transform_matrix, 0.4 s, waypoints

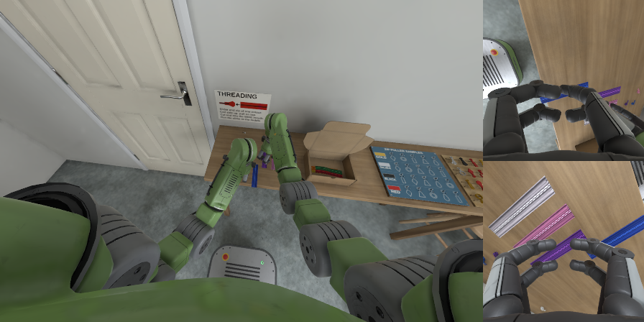R 601 -64 39, 1 -1 -100, -81 59 -1, 18, tips 18 -17 131, 18 17 131, -18 17 131, -18 -17 131. L 490 48 76, 26 0 -96, 95 -16 26, 0, tips 0 0 146, 18 -11 108, -18 -11 109, -18 12 109. Base. Camera 98 11 749, 55 7 -83, 13 -99 0
right matrix: -0.588 -0.809 0.008 0.601 -0.809 0.588 -0.008 -0.064 0.002 -0.011 -1.000 0.039; gripper: 0.018; thumb: 0.018 -0.017 0.131; index: 0.018 0.017 0.131; middle: -0.018 0.017 0.131; ring: -0.018 -0.017 0.131
left matrix: 0.158 0.952 0.264 0.490 0.986 -0.164 0.001 0.048 0.044 0.260 -0.965 0.076; gripper: 0.000; thumb: 0.000 0.000 0.146; index: 0.018 -0.011 0.108; middle: -0.018 -0.011 0.109; ring: -0.018 0.012 0.109
base: 0.000 0.000 0.000

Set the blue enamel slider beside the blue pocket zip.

right matrix: -0.578 -0.816 0.001 0.606 -0.816 0.578 -0.003 -0.066 0.001 -0.002 -1.000 0.037; index: 0.018 0.016 0.131; middle: -0.018 0.016 0.131; ring: -0.018 -0.016 0.131
left matrix: 0.158 0.953 0.260 0.494 0.986 -0.164 0.002 0.046 0.045 0.256 -0.966 0.074; thumb: 0.000 -0.001 0.146; index: 0.018 -0.012 0.109; middle: -0.018 -0.012 0.109
base: 0.067 -0.016 -0.002
